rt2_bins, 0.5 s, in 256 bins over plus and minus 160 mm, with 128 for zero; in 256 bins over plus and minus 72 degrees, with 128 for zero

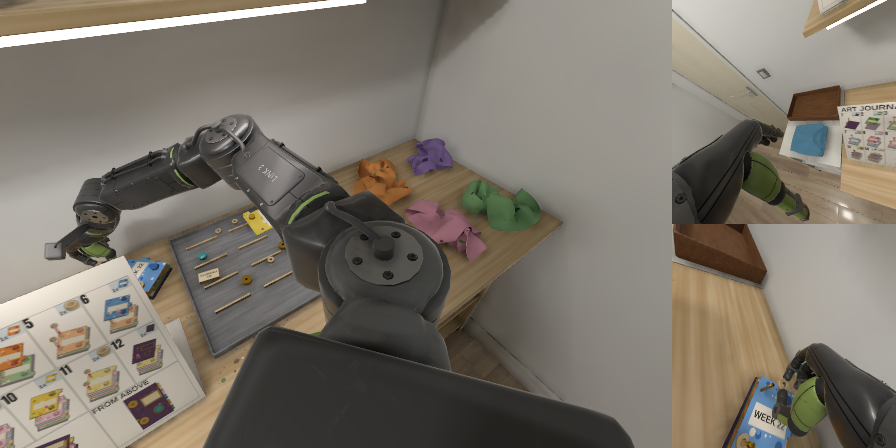R 657 -337 82, 0 0 -100, 100 9 0, 5, tips 18 32 106, 18 61 108, 6 44 68, -10 41 60, -21 40 54. L 498 222 524, 0 0 -100, -100 0 0, 96, tips 15 12 123, 21 -106 124, 4 -106 125, -13 -107 122, -28 -104 102. Base. Head -75 45. Camera 46 -79 621, 18 -69 -70, -97 -26 0

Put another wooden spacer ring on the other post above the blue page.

0 131 129 127 128 128 128 250 128 128 128 128 128 128 128 128 128 128 128 128 128 128 128 128 128 128 128 128 128 0 128 128 128 128 128 128 128 128 128 128 128 128 128 128 128 128 128 128 128 128
